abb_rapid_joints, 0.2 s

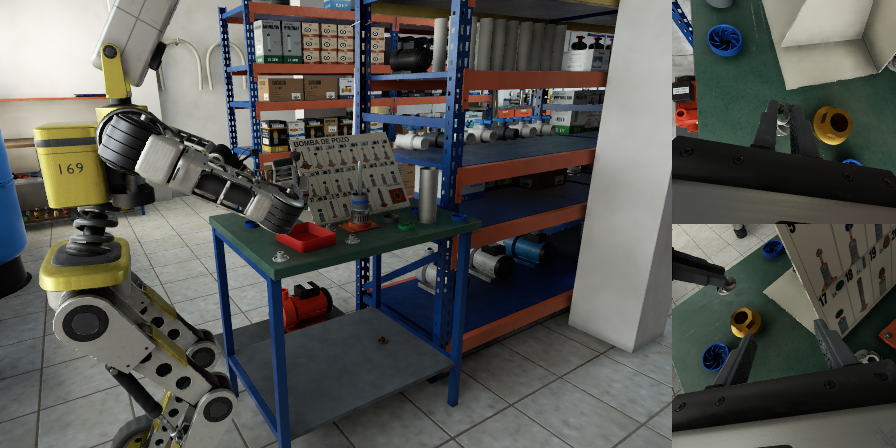R joints 59 9 -74 88 -129 45 10, 483 168 97, 34 73 -59, 91 -42 0, 68. L joints 53 89 -77 119 -130 29 37, 455 357 72, 69 -17 -71, -25 -97 0, 15. Torso joints 341. Base. Camera 50 -1095 426, 40 87 -30, 91 -42 -2
T_ROB_R: MoveAbsJ [59.3,9.3,-73.7,88.3,-129.4,45.2,10.3], vmax, fine, tool0;
T_ROB_R: g_MoveTo 67.9;
T_ROB_L: MoveAbsJ [53.3,88.7,-76.9,118.7,-129.6,28.8,36.7], vmax, fine, tool0;
T_ROB_L: g_MoveTo 15.2;
Set_torso [341.3];
Set_base [0.0,0.0,0.0];

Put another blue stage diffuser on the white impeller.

T_ROB_R: MoveAbsJ [54.7,6.1,-75.9,90.9,-135.5,42.9,12.0], vmax, fine, tool0;
T_ROB_L: g_MoveTo 9.0;
Set_base [0.1,0.1,0.0];
